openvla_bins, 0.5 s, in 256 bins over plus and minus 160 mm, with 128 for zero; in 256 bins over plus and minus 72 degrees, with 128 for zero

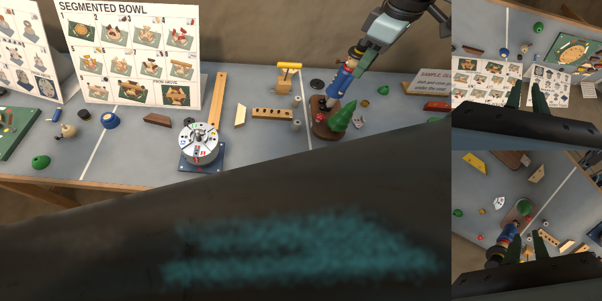R 321 -193 470, 0 50 87, -71 61 -35, 24. L -476 -97 316, -14 -8 99, -98 -14 -14, 21. Base. Head -15 60. Camera 540, 0 -50 -87

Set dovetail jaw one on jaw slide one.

213 107 145 128 162 186 56 128 128 128 128 128 128 50 128 128 128 128 128
